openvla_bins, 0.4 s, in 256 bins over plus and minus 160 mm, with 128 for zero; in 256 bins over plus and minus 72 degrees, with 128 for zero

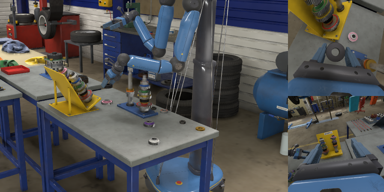R -250 -482 2622, -80 44 -41, -55 -25 80, 94. L -227 -75 2333, -48 62 62, 66 -22 72, 59. Base. Camera 815, 1 -95 -30

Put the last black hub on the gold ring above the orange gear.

128 128 128 128 128 128 255 173 70 149 128 149 135 134 128 128 128
